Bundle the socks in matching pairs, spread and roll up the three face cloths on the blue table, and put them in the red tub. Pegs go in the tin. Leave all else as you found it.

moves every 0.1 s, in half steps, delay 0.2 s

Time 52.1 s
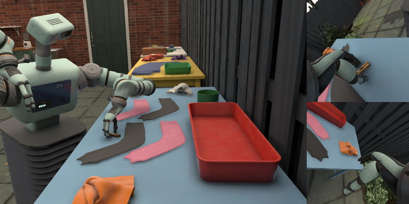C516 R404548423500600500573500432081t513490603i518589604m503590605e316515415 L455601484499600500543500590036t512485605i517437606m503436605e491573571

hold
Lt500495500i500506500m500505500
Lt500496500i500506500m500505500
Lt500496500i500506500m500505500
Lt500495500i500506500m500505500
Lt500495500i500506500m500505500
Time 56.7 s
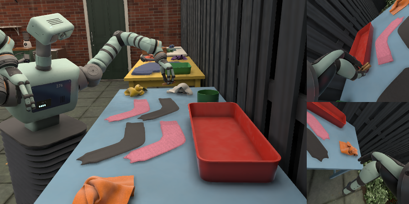C516 R404548423500600500573500432081t513490603i518589604m503590605e316515415 L520561542510599489440515579008t513472605i518453606m504451605e453510618

L567502555497470494500
L567502555497470494500
L567502552497470494500
L568504551497470494500
L567504549497470494500
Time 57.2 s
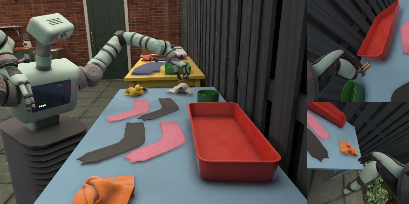C516 R404548423500600500573500432081t513490603i518589604m503590605e316515415 L540561557517598489421520558008t513472605i518453606m504451605e454510617

L567506549497470494500
L564506546497470494500t501485495m500503499
L562510545497470497500
L561522544499474499500
L560534539501478501500
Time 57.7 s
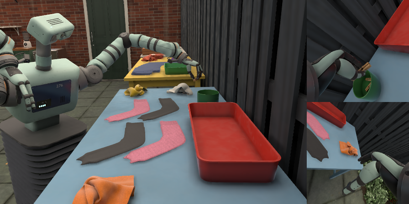C516 R404548423500600500573500432081t513490603i518589604m503590605e316515415 L559563571524597492409525534008t513472605i518453606m504451605e461512614

L551540534501482501500
L541540530501484501500
L528530523501488501500
L516522516500490500500
L507512507500494500500
